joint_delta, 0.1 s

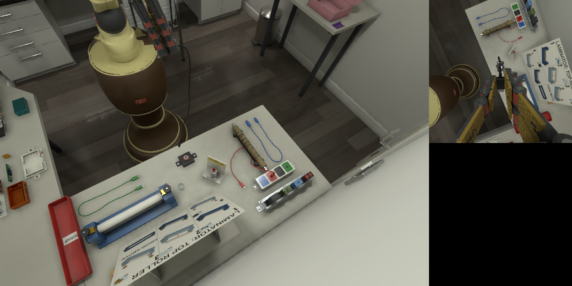R joints -6 15 6 57 12 96 109, 622 123 1439, 6 21 -97, 98 -19 2, 15. Torso joints 246. Base. Camera 1048 52 1757, -43 21 -88, 37 93 4

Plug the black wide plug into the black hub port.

R454494507512518468556494 B500500500
